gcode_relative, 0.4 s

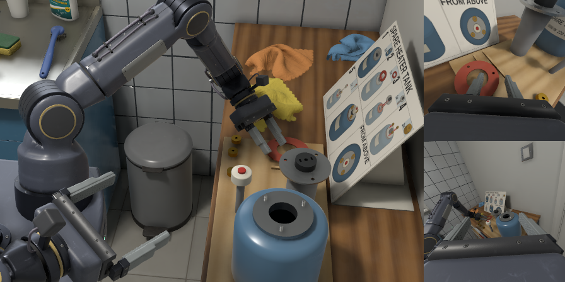R 299 -137 1173, 63 77 -14, 74 -64 -21, 110. L 515 438 807, 60 -57 -56, -65 -76 8, 48. Base. Camera 448 -664 1773, -6 75 -66, 100 10 2

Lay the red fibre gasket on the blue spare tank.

T1 G91 G1 X0.3 Y0.0 Z-0.1
T2 G91 G1 X6.7 Y-7.0 Z-13.0 A0.0 B0.0 C0.0 S23.9
